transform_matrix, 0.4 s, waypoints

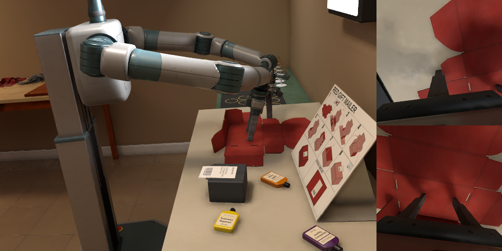R 609 -13 17, -24 5 -97, -18 -98 0, 88. L 750 185 12, 0 0 -100, -34 -94 0, 0. Base. Camera 320 -1439 632, 2 93 -36, 99 -6 -11
right matrix: 0.953 -0.179 -0.244 0.609 -0.174 -0.984 0.045 -0.013 -0.248 -0.001 -0.969 0.017; gripper: 0.088
left matrix: 0.941 -0.338 0.002 0.750 -0.338 -0.941 0.003 0.185 0.001 -0.004 -1.000 0.012; gripper: 0.000
base: 0.000 0.000 0.000

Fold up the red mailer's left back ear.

right matrix: 0.951 -0.177 -0.255 0.606 -0.169 -0.984 0.050 -0.013 -0.260 -0.005 -0.966 0.007
left matrix: 0.922 -0.334 0.198 0.748 -0.327 -0.942 -0.070 0.181 0.210 0.000 -0.978 0.014
